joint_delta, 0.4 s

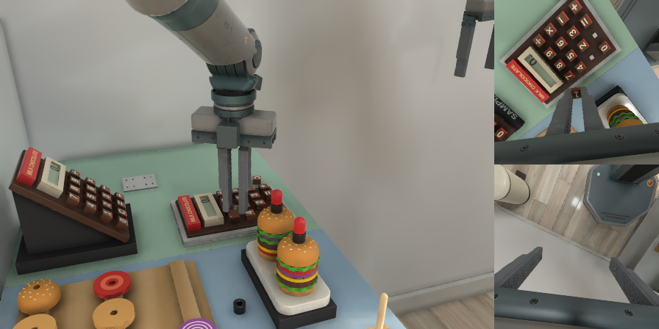R joints 97 -23 144 144 -48 -57 -130, 317 -307 201, 0 0 -100, 0 100 0, 128. L joints 11 76 -61 123 -134 61 5, 297 437 70, 0 0 -100, -75 -66 0, 17. Torso joints 945. Base. Camera -257 807 460, 74 -52 -43, -58 -81 0

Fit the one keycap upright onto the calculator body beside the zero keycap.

L583439418530464566129483 B500500500
